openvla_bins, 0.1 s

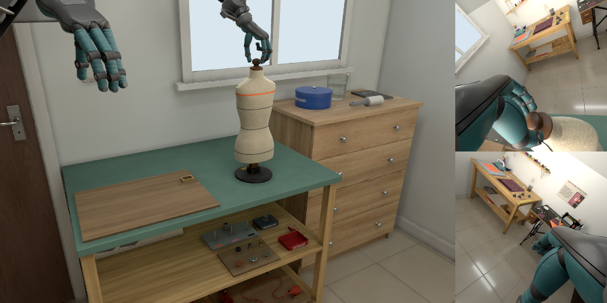R -209 -121 554, 5 90 42, 75 25 -62, 96, tips 15 -12 123, 21 106 124, 4 106 125, -13 107 122. L 108 -348 1284, 0 92 38, -88 -18 45, 37, tips 15 -21 124, 24 -72 126, 6 -73 125, -10 -40 66. Base. Camera 649, -1 -93 -38

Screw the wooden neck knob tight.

128 128 128 128 128 128 255 128 128 128 128 128 128 128 128 128 128 128 128 128 128 127 128 103 118 98 128 128 128 128 128 128 128 128 128 128 128 128 128 128 128
